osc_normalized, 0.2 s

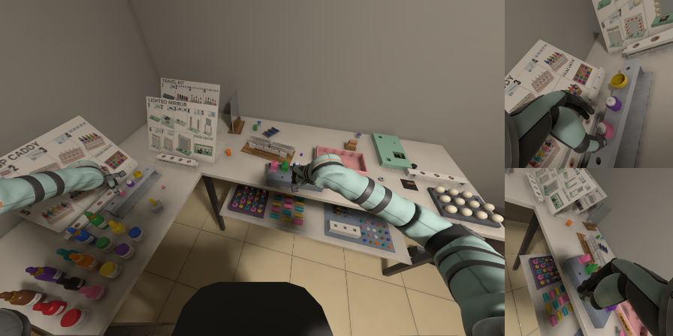R 465 -156 183, 0 0 -100, 98 17 0, 0, tips 12 36 103, 20 41 105, 5 42 105. L 503 564 106, 0 0 -100, -74 -67 0, 40, tips 13 -13 104, 20 -65 106, 5 -66 105. Base. Head 0 45. Camera 94 1 673, 68 0 -74, 0 -100 0

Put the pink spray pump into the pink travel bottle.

[0.000, 0.000, 0.000, 0.000, 0.000, 0.000, 1.00, 0.000, 0.000, 0.000, 0.000, 0.000, 0.000, 0.000, 0.000, 0.000, 0.000, -0.005, -0.102, -0.001, 0.008, -0.007, 0.01, 0.000, 0.000, 0.000, 0.000, 0.000, 0.000, 0.000, 0.000, 0.000, 0.000, 0.000, 0.000, 0.000, 0.000]
